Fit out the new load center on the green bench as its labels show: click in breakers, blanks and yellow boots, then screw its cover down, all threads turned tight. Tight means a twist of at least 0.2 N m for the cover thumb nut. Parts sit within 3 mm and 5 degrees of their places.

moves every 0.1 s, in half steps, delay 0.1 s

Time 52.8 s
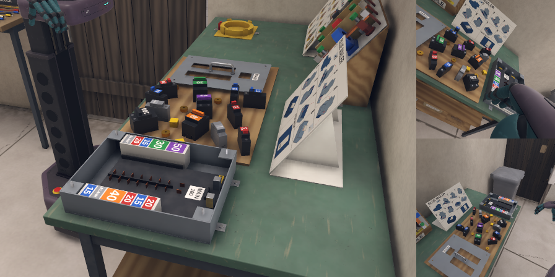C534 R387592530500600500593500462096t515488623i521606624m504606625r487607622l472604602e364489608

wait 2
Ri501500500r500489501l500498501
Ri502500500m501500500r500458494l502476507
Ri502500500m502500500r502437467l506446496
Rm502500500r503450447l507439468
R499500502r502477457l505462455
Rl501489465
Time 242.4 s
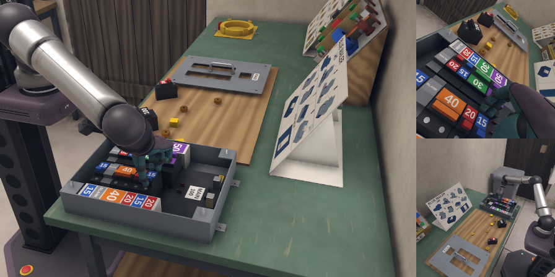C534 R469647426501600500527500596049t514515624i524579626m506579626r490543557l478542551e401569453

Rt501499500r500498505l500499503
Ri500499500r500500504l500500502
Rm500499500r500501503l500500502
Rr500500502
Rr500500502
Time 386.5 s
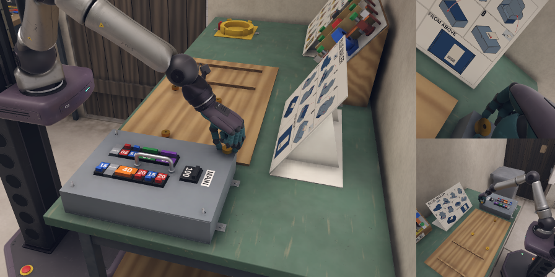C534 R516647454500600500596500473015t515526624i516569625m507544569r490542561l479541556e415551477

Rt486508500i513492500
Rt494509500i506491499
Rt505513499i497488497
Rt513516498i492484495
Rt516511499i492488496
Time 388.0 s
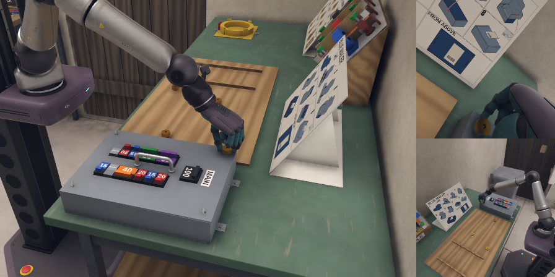C534 R516647453500600500596500473010t513529625i516564625m507544569r490542561l479541556e415551477

Rt502496500i499505500
Rt498497500i501503500
Rt492499500i507501500
Rt486504500i513496500
Rt485508500i514493500
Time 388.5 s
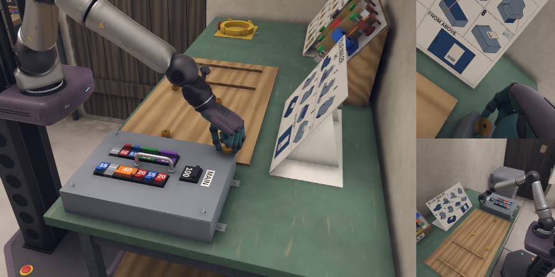C534 R516648454500600500596500473016t513525624i517569625m507544569r490542561l479541556e415551477

Rt491509500i509492500
Rt501511499i500489498
Rt510515498i493485496
Rt514517497i491484494
Rt515511499i493488496
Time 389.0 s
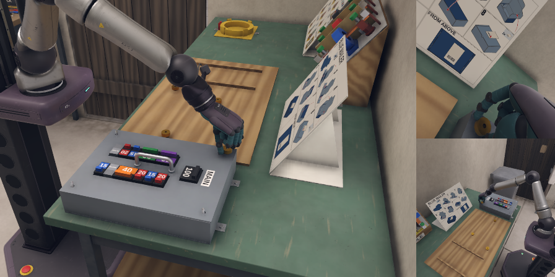C534 R516648453500600500596500472001t500535624i529558624m507544569r490542561l479541556e415551477

Rt515511498i494489495
Rt516512497
Rt515514496i494487494
Rt515515495
Rt515517494i494486494
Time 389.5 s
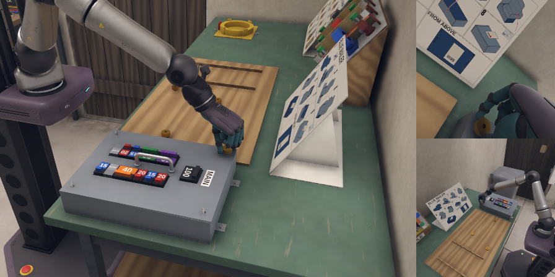C534 R516647453500600500596500472005t504532625i525560625m507544569r490542561l479541556e415551477

hold
Rt513519493i496484493
Ri498483494
Rt502499499i497502500
Rt499496500i499505500
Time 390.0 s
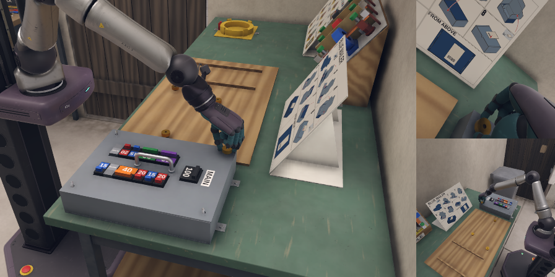C534 R516648454500600500596500473009t517530624i516564625m507544569r490542561l479541556e415551477

Rt497496500i500505500
Rt493498500i505502500
Rt487502500i511498500
Rt485506500i515494500
Rt487508500i512492500
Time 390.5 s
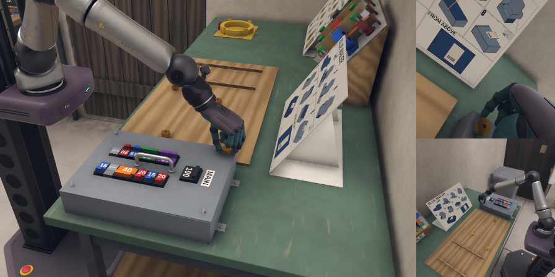C534 R516647453500600500596500472015t510526624i520568625m507544569r490542561l479541556e415551477

Rt497510499i504491499
Rt507514499i495487497
Rt514517497i491484494
Rt516511499i493488496
Ri494489496
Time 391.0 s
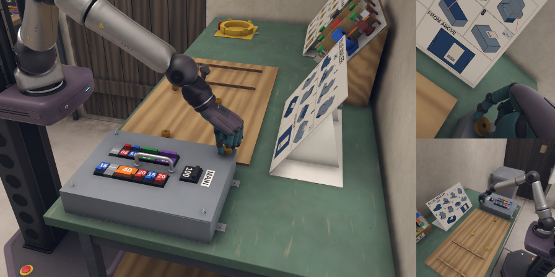C534 R516648453500600500596500472000t500536624i529557624m507544569r490542561l479541556e415551477

Rt516511497i494489495
Rt515513496i494488494
Rt514515495i493487494
Rt514517494i494486494
Ri494485494
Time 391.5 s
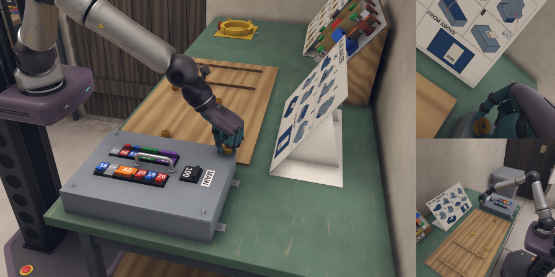C534 R516648453500600500596500472006t507531625i524561625m507544569r490542561l479541556e414551477

Rt512519493
hold
Rt503500499i498501500
Rt501498499i499504500
Rt501496500i499505500
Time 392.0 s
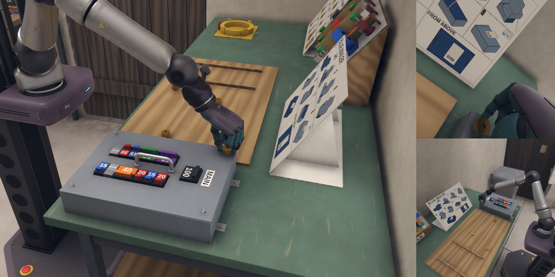C534 R516648453500600500596500473010t515529625i516564625m507544569r490542561l479541556e415551477

Rt498498500i503504500
Rt491500500i509501500
Rt485505500i514496500
Rt485508500i513492500
Rt492509499i507491499
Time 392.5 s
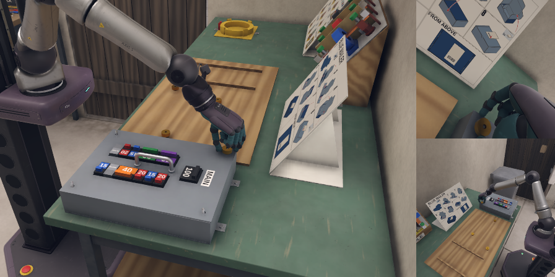C534 R516647454500600500596500473014t507527624i524568625m507544569r490542561l479541556e415551477

Rt503512499i498488498
Rt512515498i492485495
Rt514516497i491484494
Rt516511499i494489496
Rt516511498
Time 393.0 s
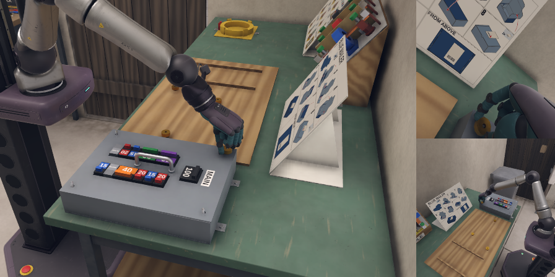C534 R516648453500600500596500472000t501536624i528557625m507544569r490542561l479541556e415551477

Rt516512497i494489495
Rt515514496i493488494
Rt515515494
Rt514517494i495486494
Rt513518493i496484494
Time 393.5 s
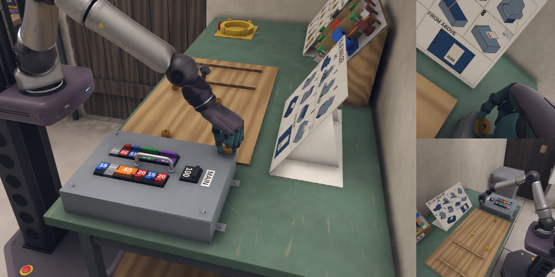C534 R516647453500600500596500473007t507531625i522562625m507544569r490542561l479541556e415551477

Rt512519493
Ri499483494
Rt503499500i498503500
Rt502496500i499505500
Rt500496500i501505500
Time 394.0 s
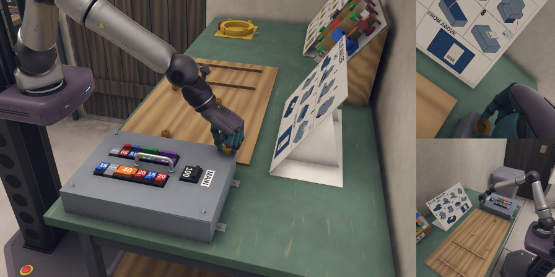C534 R516648453500600500596500473010t515529624i515565625m507544569r490542561l479541556e415551477

Rt494498499i506502499
Rt487503500i512498500
Rt484507500i514493500
Rt489509500i510492500
Rt499511499i502490498
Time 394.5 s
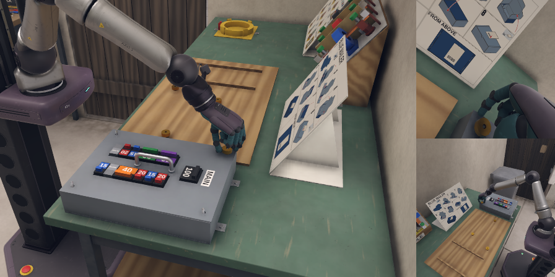C534 R516648454500600500596500472012t503528625i527566625m507544569r490542561l479541556e415551477

Rt509514498i494486496
Rt514517497i492484494
Rt515511499i493488496
Rt515511498
Rt515512497i493489495
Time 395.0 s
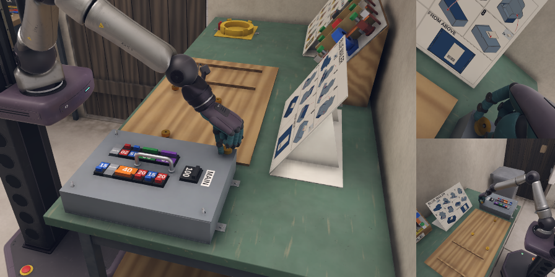C534 R516648453500600500596500472001t502535624i529557624m507544569r490542561l479541556e415551477

Rt515514496i493488494
Rt515516495i493487494
Rt514517494i494486494
Rt512519493
Rt511520493i497484494
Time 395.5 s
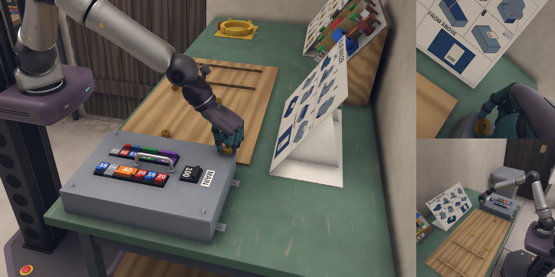C534 R516647454500600500596500473008t510530625i521562625m507544569r490542561l479541556e415551477

hold
Rt502500499i497502500
Rt500497499i498505500
Rt499496499i498506500
Rt495497500i503503500
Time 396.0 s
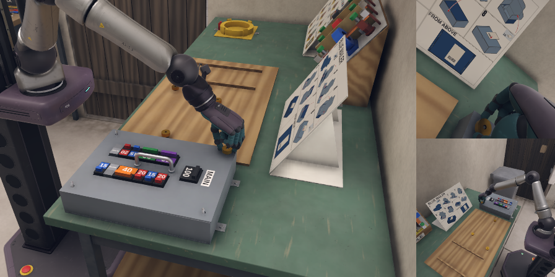C534 R516648454500600500596500473012t516528624i516566625m507544569r490542561l479541556e415551477

Rt489501500i510499500
Rt485505500i515494500
Rt486508500i513492500
Rt494510500i505491499
Rt505513499i496488497
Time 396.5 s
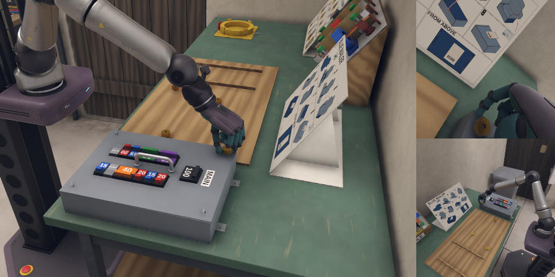C534 R516648453500600500596500472009t500530624i530564625m507544569r490542561l479541556e415551477

Rt513516498i491484495
Rt517512499i493488496
hold
Rt516512497i494489495
Rt515513496i493488494
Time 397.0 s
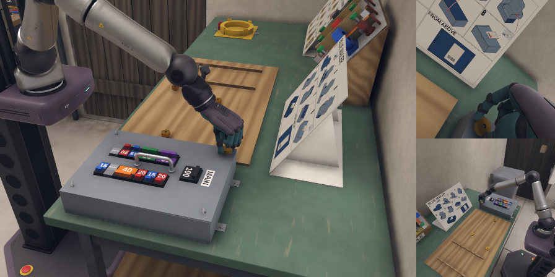C534 R516647454500600500596500473002t502534625i528558625m507544569r490542561l479541556e415551477

Rt516514495i493488494
Rt516516495i494487494
Rt516517494i495486494
Ri495486494
Rt516518494
